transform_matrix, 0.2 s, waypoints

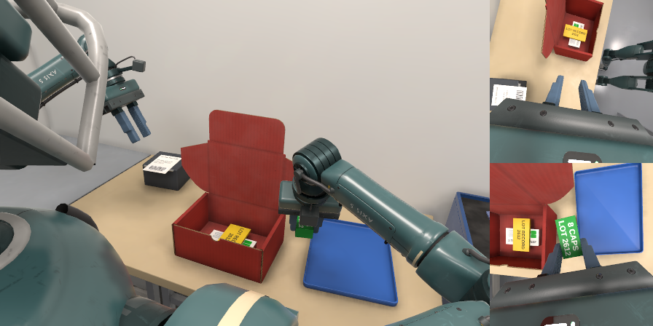R 517 -171 133, 41 11 -90, 26 -97 0, 35. L 532 239 258, 1 -49 -87, -100 -1 -1, 31. Base. Camera -77 -280 561, 83 34 -44, 39 -92 2
right matrix: 0.873 0.257 0.415 0.517 0.231 -0.966 0.111 -0.171 0.430 -0.001 -0.903 0.133; gripper: 0.035
left matrix: 0.004 -1.000 0.012 0.532 -0.872 -0.010 -0.489 0.239 0.489 -0.009 -0.872 0.258; gripper: 0.031
base: 0.000 0.000 0.000

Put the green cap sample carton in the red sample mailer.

right matrix: 0.901 0.103 0.421 0.506 0.091 -0.995 0.047 -0.076 0.424 -0.004 -0.906 0.145; gripper: 0.033
left matrix: 0.004 -1.000 0.013 0.532 -0.872 -0.010 -0.489 0.240 0.489 -0.009 -0.872 0.258
